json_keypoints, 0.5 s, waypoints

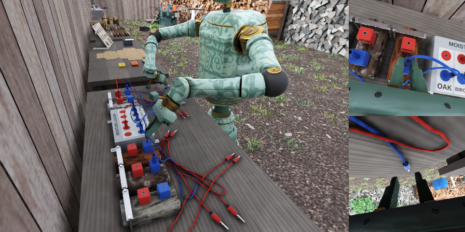R 306 -288 55, -56 -51 -65, 67 -75 1, 31. L 558 365 138, 65 0 -76, -1 -100 -1, 12. Base. Camera 675 979 578, -29 -81 -51, -94 33 0
{"right": {"points": [373.7, -225.8, 133.0, 289.1, -268.5, 55.1, 323.1, -306.5, 55.7]}, "left": {"points": [480.3, 364.8, 229.6, 557.8, 348.8, 137.9, 557.9, 381.2, 138.1]}, "base": [0.0, 0.0, 0.000]}

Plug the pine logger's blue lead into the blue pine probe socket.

{"left": {"points": [479.3, 364.3, 217.5, 556.9, 354.4, 125.9, 557.0, 374.4, 126.1]}, "base": [0.0, 0.1, 0.000]}
